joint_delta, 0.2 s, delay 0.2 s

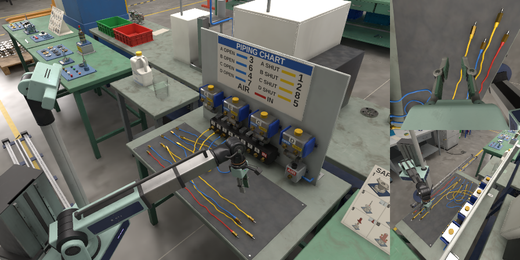R joints -39 105 137 139 -12 -96 54, 657 436 121, 25 -7 -97, -28 -96 0, 28. Torso joints 519. Base. Camera 750 -449 1125, -27 75 -61, 95 31 -4

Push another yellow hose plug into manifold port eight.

R563464499499489517589500 B500500500
